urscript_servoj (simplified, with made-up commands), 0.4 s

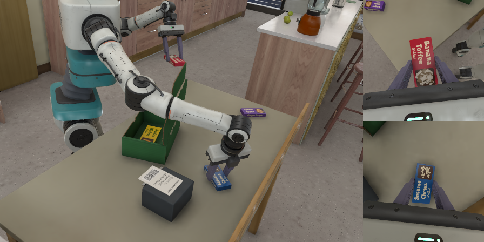R joints 27 75 -25 48 -85 90 -124, 358 -646 841, 7 31 -95, 100 -4 7, 51. L joints 51 31 -37 104 -102 98 -32, 467 81 966, 3 -50 -86, -100 -7 0, 64. Torso joints 370. Base. Camera -119 -1295 1543, 37 76 -54, 92 -37 10
right: servoj([0.4761, 1.3110, -0.4365, 0.8362, -1.4813, 1.5759, -2.1701])
right: rq_move(153)
left: servoj([0.8918, 0.5396, -0.6482, 1.8080, -1.7793, 1.7051, -0.5540])
left: rq_move(128)
set_torso([0.370])
set_base([0.000, 0.000, 0.0000])

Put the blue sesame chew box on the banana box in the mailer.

right: servoj([0.5420, 1.3659, -0.4266, 0.9103, -1.4753, 1.6857, -2.1165])
right: rq_move(158)
left: rq_move(133)
set_base([0.000, 0.000, -0.0001])
